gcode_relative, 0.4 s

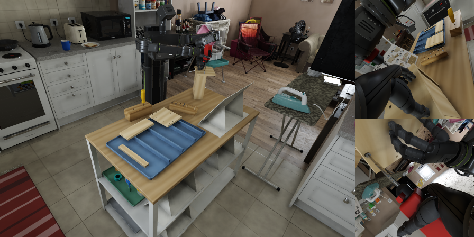R 613 108 1178, 87 49 -1, -49 87 -9, 34, tips 16 -5 105, 19 44 100, 4 40 101, -13 41 99, -23 46 89. L 488 102 1046, 2 0 -100, -88 48 -2, 70, tips 12 2 104, 17 -81 105, 3 -81 105, -11 -81 102, -24 -82 89. Base. Camera 1744 -946 1646, -67 47 -57, 53 84 7

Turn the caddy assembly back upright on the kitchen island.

T1 G91 G1 X-0.3 Y-0.1 Z-4.7 A0.2 B-0.2 C-0.1 S17.0
T2 G91 G1 X-0.3 Y-0.3 Z0.2 A0.0 B0.0 C0.0 S67.3
